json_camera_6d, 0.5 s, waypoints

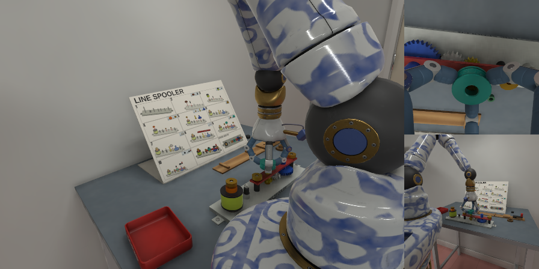R 186 92 636, 7 93 35, -96 17 -24, 38, tips 0 -27 133, 23 14 132, -23 14 132. Base. Camera 1185, -8 -94 -35
{"arm": {"position": [0.186, 0.092, 0.636], "rotation": [0.285, 0.314, -0.906, -0.956, 0.165, -0.244], "gripper": 0.038, "thumb": [0.000, -0.027, 0.133], "index": [0.023, 0.014, 0.132], "middle": [-0.023, 0.014, 0.132]}, "base": [0.000, 0.000, 0.000]}

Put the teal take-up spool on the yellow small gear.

{"arm": {"position": [0.187, 0.103, 0.640], "rotation": [0.285, 0.316, -0.905, -0.956, 0.165, -0.244], "gripper": 0.023, "thumb": [0.000, -0.021, 0.130], "index": [0.016, 0.009, 0.128], "middle": [-0.016, 0.009, 0.129]}, "base": [0.000, 0.000, 0.000]}
